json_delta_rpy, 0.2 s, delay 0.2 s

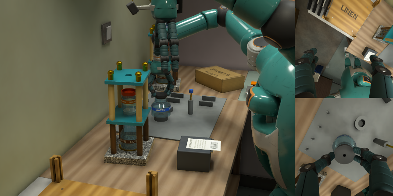R 365 -513 131, 0 1 -100, -97 -23 0, 43, tips 0 -30 145, 12 30 146, -12 31 146. L 492 187 468, 0 0 -100, 0 -100 0, 126, tips 0 75 145, 12 -74 147, -12 -74 147. Base. Camera 671 1088 703, -14 -93 -34, -99 16 -1

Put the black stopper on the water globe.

{"right": {"grip": 0.22}}
